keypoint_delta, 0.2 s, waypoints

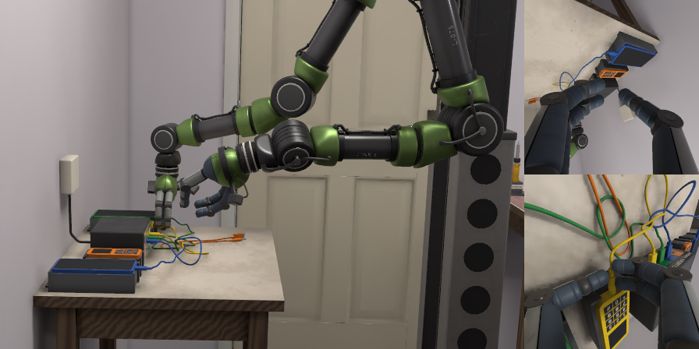R -232 493 1968, 2 77 -64, 6 -64 -77, 4, tips 0 -11 128, 12 8 131, -12 10 130. L -122 335 1543, -58 70 42, -80 -37 -48, 17, tips 0 17 146, 12 -16 147, -12 -17 147. Base. Camera 1347, 1 17 98, 100 -3 0

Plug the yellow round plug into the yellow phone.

R499500499500509512501491490t500493502i500509500m500507501 L500500500503502502496498498t500500500i500500500m500500500 B500500500
